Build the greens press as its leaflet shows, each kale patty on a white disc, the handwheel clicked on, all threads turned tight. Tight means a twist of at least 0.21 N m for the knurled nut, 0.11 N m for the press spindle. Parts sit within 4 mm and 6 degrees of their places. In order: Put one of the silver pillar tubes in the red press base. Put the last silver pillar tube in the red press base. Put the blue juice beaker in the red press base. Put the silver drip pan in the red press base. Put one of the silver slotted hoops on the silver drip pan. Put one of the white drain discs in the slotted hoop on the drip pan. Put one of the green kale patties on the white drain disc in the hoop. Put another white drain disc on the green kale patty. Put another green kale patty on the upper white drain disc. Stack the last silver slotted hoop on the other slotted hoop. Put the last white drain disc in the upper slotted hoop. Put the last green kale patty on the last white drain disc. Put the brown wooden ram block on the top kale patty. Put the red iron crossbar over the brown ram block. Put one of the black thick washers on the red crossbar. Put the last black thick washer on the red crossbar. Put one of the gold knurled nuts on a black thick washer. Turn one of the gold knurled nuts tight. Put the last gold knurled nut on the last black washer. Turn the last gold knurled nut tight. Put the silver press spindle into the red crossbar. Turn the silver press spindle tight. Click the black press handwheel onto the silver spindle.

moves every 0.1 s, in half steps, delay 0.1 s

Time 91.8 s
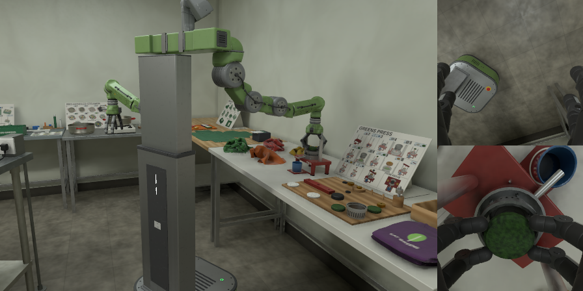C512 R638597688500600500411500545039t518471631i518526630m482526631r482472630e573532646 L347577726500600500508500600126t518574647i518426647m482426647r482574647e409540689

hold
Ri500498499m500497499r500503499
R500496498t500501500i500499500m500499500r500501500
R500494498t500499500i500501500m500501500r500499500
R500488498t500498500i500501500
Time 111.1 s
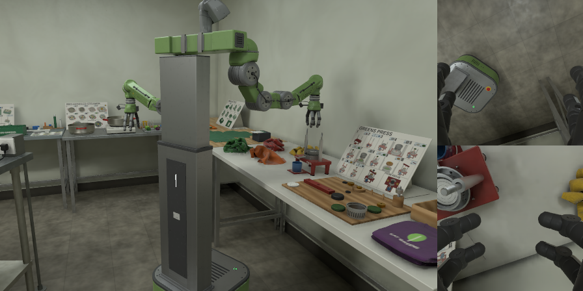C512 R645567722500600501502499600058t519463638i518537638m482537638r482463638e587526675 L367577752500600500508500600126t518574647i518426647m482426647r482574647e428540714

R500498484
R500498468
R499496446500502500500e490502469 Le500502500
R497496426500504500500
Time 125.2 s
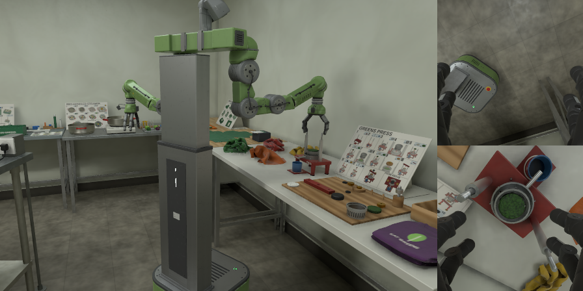C512 R638568685500600500414500551090t518445647i518550647m482550647r482450647e573530652 L367577752500600500508500600126t518574647i518426647m482426647r482574647e428541714

R514480402500534500500t500503500m500499500r500501500
R515496377500542502500t500499500i500492500m500493500r500508500
R518504367498546502500t500499500i500499500m500499500r500501500
R518518365498546500500t500502500i500499500
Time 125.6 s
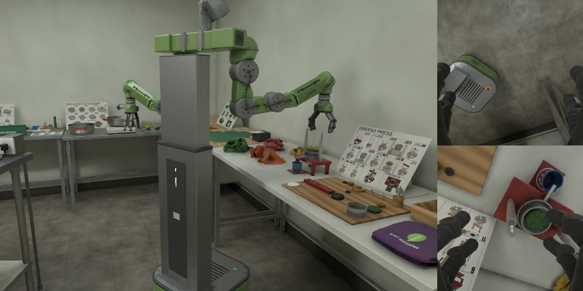C512 R641563664500600501429499571082t518448647i518546647m482547647r482454647e572527644 L367577752500600500508500600126t518574647i518426647m482426647r482574647e428541714

R516532367498546500500t500505500i500503500e500524454
R512540370500548500500m500501500e496526454
R507544372500546500500i500501500
R500548371498546500500e493526457
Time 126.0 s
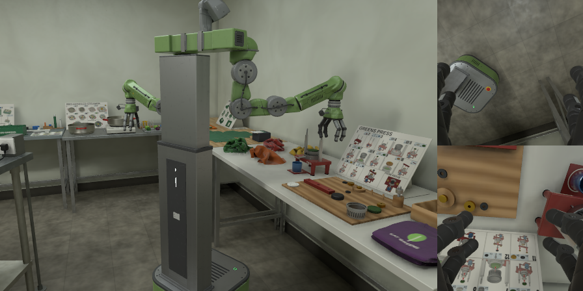C512 R644570637500600501457499590079t518452647i518547647m482547647r482453647e572531634 L367577752500600500508500600126t518574647i518426647m482426647r482574647e428541714

R494548370498546500500
R488548370498546500500
R486546371498546498500
R485546373498546498500
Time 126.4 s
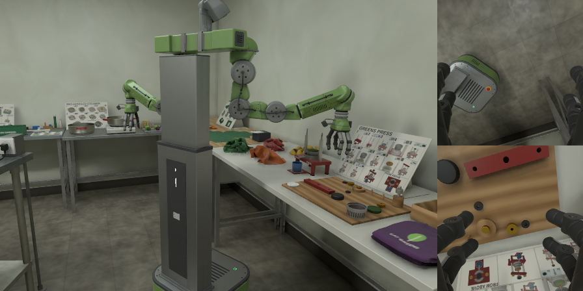C512 R643580610499600501488499599079t518452647i518547647m482547647r482453647e571536625 L367577752500600500508500600126t518574647i518426647m482426647r482574647e428541714

R485546373498546500500
R485548373498544500500
R486548373498542498500
R486548373498542498500
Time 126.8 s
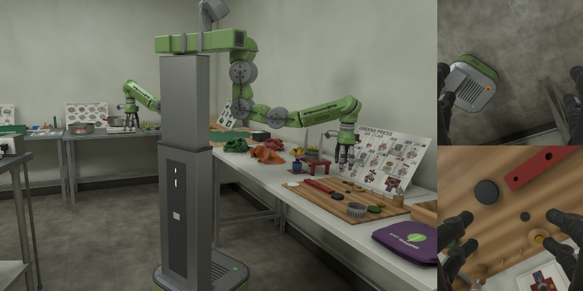C512 R641590584499600501521499598079t518452647i518547647m482547647r482453647e572542615 L367577752500600500508500600126t518574647i518426647m482426647r482574647e428541714

R484546371498542500500
R485546373500540500500
R485546375498538498500
R488542383498534498500
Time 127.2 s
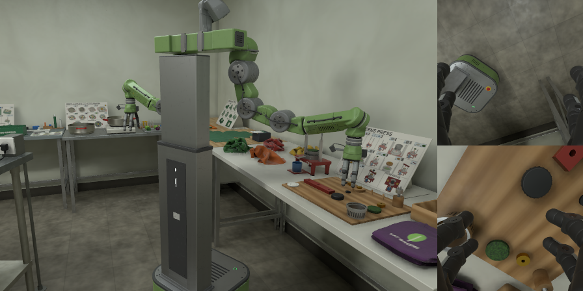C512 R638600558499600502548499588079t518452647i518547647m482547647r482453647e575544603 L367577751500600500508500600126t518574647i518426647m482426647r482574647e428541714

R489538395498530498500
R491532412498526498500
R492526433498520498500
R497518456498512500500
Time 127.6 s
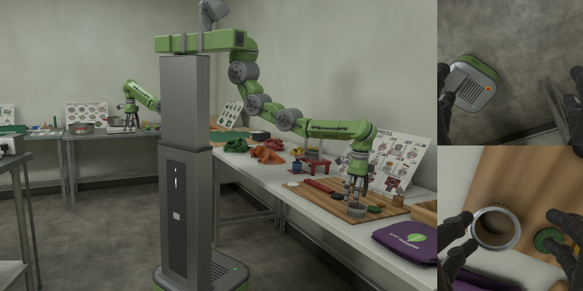C512 R636608537500600501565499576079t518452647i518547647m482547647r482453647e579541590 L367577751500600500508500600126t518574647i518426647m482426647r482574647e428541714

R499512474498506500500
R499504488
R498500496498502498500
R500498502
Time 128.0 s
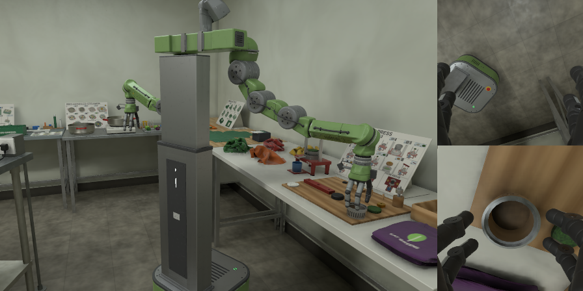C512 R635610532500600501569499573079t518452647i518547647m482547647r482453647e581537584 L367577751500600500508500600126t518574647i518426647m482426647r482574647e428541714

hold
R500500502t500502500i500497500m500497500r500503500
R500516502t500504500i500495500m500495500r500505500
R498530502i500495500
